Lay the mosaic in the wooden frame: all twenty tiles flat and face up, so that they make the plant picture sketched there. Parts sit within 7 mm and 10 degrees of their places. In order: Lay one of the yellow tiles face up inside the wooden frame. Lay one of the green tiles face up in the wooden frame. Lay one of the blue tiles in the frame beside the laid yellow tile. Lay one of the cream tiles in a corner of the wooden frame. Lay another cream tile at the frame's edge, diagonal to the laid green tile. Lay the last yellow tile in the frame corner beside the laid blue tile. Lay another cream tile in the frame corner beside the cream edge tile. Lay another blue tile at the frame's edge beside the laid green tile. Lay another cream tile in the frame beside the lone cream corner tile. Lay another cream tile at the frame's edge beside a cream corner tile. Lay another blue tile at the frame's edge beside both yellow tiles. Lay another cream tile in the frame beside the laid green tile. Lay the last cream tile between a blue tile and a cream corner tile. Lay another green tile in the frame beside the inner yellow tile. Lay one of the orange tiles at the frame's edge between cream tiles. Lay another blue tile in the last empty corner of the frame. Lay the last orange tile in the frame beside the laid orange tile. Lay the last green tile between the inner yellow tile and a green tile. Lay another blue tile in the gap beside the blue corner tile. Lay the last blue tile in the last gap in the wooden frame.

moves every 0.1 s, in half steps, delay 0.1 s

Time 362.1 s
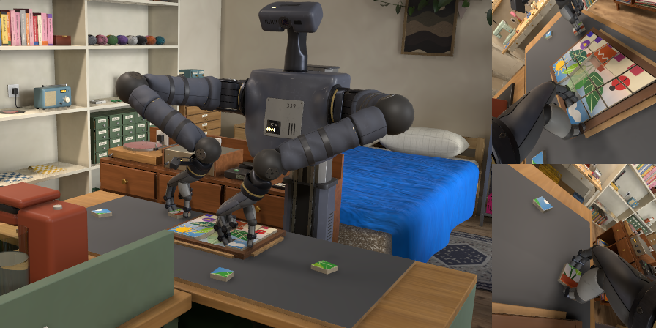C512 R456629666500600500428500569043t515518625i524575626m506576625r490540566l479539560e419543686 L501625599509599494585489449049t515484624i523420626m506420625r490457556l478458551e588544594

R500494500t501509498i499496499m500497499r500500498l500500498 L502476498r500501505l500501504
R500482500t501515497i499493499m500494498r500500497 L511478494r500501503l501502504
R502472498t501516497i499492499m500493498l501500497 L522484490502504500500r500499504l500501504
R510472492500488500500t501516497i499491499m500492498r500500497l501500497 L543488481503506503500l501501504
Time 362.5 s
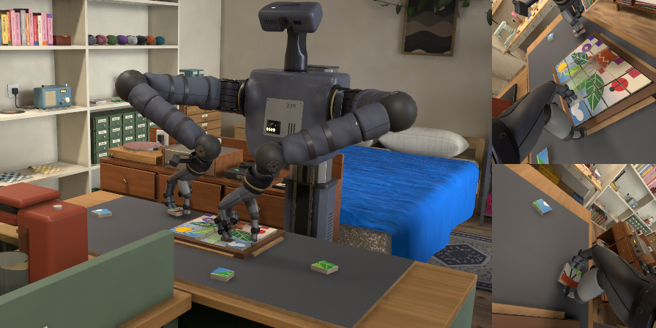C512 R456626666500600500428500569040t515520624i524575625m506575625r490540564l479539558e419542686 L502621598509599494585489449061t515491624i523415626m506415625r490459561l478461555e589543595

R519474479502472498500r500500497 L562492470503508503500r500499503e556508506
R537476461505448497500r500500497l500500497 L571496464503508503500r500500502e560508509
R552482446505424495500r500500497 L573498463503510505500l500500501e561512511
R560488437506412493500 L575500463503510505500r500501501e557514512
